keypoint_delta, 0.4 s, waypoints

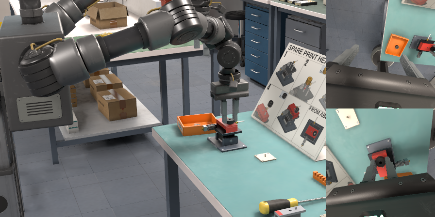R 184 615 1620, 0 100 -1, -97 0 -25, 24. L 117 452 1908, 0 100 0, 21 0 -98, 110. Camera 712, -2 33 94, 100 5 0

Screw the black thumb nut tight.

R501501499471500478526500526 L500500500
